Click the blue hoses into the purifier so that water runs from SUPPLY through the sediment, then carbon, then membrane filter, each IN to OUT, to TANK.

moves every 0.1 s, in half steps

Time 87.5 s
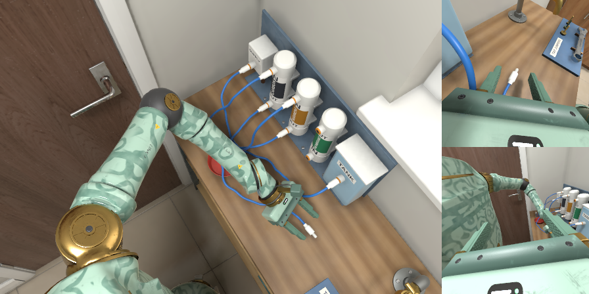C567 R523685229439506579579498561110e533720128 L543768299568557454444500417058e456688346

L497504497500502503500
hold
hold
hold
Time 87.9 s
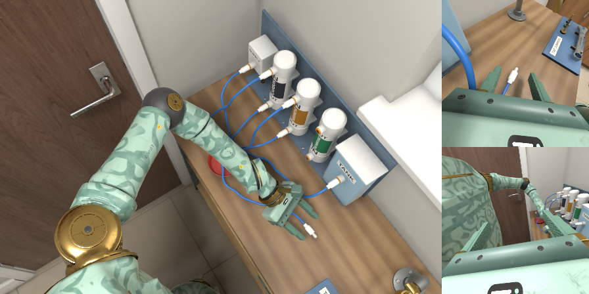C567 R523685229439506579579498561110e533719128 L543768299567558453443500418058e457688346

L507506496500500500475e499516496
L515514493e505526491
L514524494e508528489
L506528497e505526491
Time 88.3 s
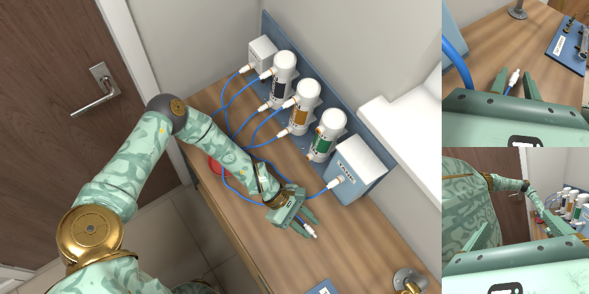C567 R523685229439506579579498561110e533720128 L545772298567558453443500418033e458692345

L500526500e501522493
L497520500e500516494
L500510500e501508496
Le503504497
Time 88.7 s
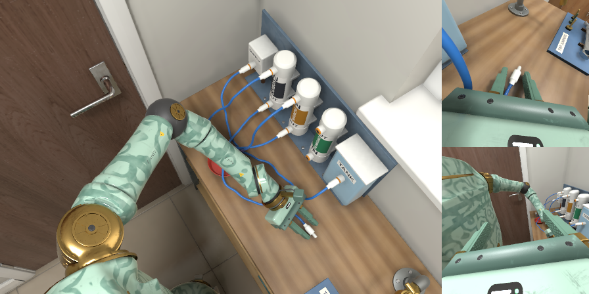C567 R522685228439506579579498561110e533720128 L545774298568557453443500418033e458695344

hold
hold
L499508499501500501467
hold
hold
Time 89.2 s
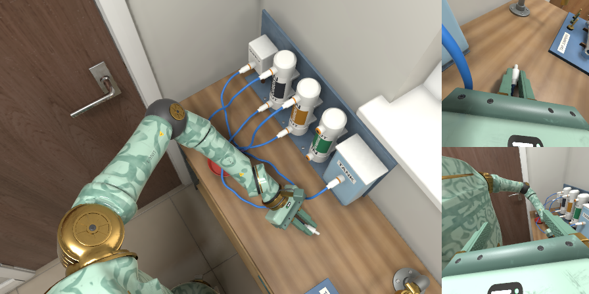C567 R522685229439506579579498561110e533720128 L546774299568557454443501418014e458695344

hold
L494492494497500503500
L490462493
L487426496497498503500
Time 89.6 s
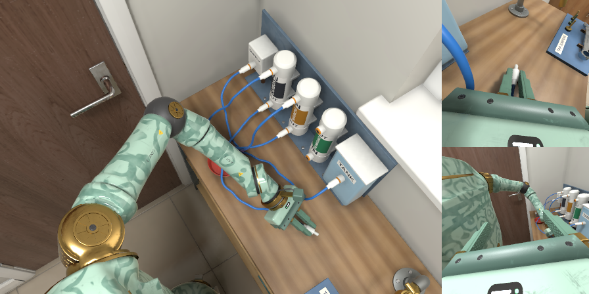C567 R523685229439506579579498561110e533720128 L545771298568557454444500417014e457693345

L482404496496496504500
L473396496494494506500
L466396498490490507500
L458398501487484507500
